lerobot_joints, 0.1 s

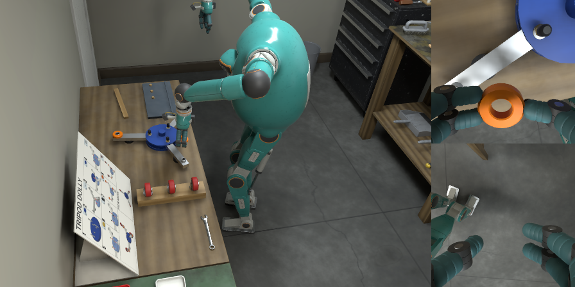R joints 70 96 -41 131 -69 96 -62, 307 -310 210, 0 0 -100, 47 -88 0, 40, tips 0 -29 145, 12 28 146, -12 28 146. L joints 46 117 -58 127 -78 61 -61, 285 443 83, 3 -2 -100, 5 -100 2, 34, tips 0 26 129, 12 -26 130, -12 -25 130. Torso joints 484. Base. Camera 46 1694 1187, 6 -75 -66, -99 -13 5
{"right_j1.pos": 70.1, "right_j2.pos": 96.4, "right_j3.pos": -41.1, "right_j4.pos": 130.8, "right_j5.pos": -68.9, "right_j6.pos": 95.6, "right_j7.pos": -62.1, "right_grip.pos": 31, "right_thumb_x.pos": 0.0, "right_thumb_y.pos": -29.0, "right_thumb_z.pos": 145.3, "right_index_x.pos": 11.5, "right_index_y.pos": 27.7, "right_index_z.pos": 146.5, "right_middle_x.pos": -11.5, "right_middle_y.pos": 27.7, "right_middle_z.pos": 146.3, "left_j1.pos": 46.5, "left_j2.pos": 116.9, "left_j3.pos": -57.6, "left_j4.pos": 127.0, "left_j5.pos": -78.4, "left_j6.pos": 60.7, "left_j7.pos": -61.2, "left_grip.pos": 27, "left_thumb_x.pos": 0.0, "left_thumb_y.pos": 25.7, "left_thumb_z.pos": 129.1, "left_index_x.pos": 11.5, "left_index_y.pos": -26.0, "left_index_z.pos": 130.2, "left_middle_x.pos": -11.5, "left_middle_y.pos": -25.2, "left_middle_z.pos": 130.2, "t1.pos": 483.7, "forward.pos": 0.0, "left.pos": 0.0, "turn_left.pos": 0.0}

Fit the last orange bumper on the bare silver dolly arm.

{"right_j1.pos": 70.1, "right_j2.pos": 96.2, "right_j3.pos": -41.2, "right_j4.pos": 130.7, "right_j5.pos": -69.0, "right_j6.pos": 95.7, "right_j7.pos": -62.1, "right_grip.pos": 31, "right_thumb_x.pos": 0.0, "right_thumb_y.pos": -29.1, "right_thumb_z.pos": 145.2, "right_index_x.pos": 11.5, "right_index_y.pos": 27.5, "right_index_z.pos": 146.4, "right_middle_x.pos": -11.5, "right_middle_y.pos": 28.3, "right_middle_z.pos": 146.3, "left_j1.pos": 45.0, "left_j2.pos": 122.1, "left_j3.pos": -64.2, "left_j4.pos": 123.7, "left_j5.pos": -75.2, "left_j6.pos": 54.3, "left_j7.pos": -73.6, "left_grip.pos": 15, "left_thumb_x.pos": 0.0, "left_thumb_y.pos": 21.4, "left_thumb_z.pos": 127.7, "left_index_x.pos": 11.5, "left_index_y.pos": -22.2, "left_index_z.pos": 129.2, "left_middle_x.pos": -11.5, "left_middle_y.pos": -21.4, "left_middle_z.pos": 129.2, "t1.pos": 483.9, "forward.pos": 0.0, "left.pos": 0.0, "turn_left.pos": 0.0}
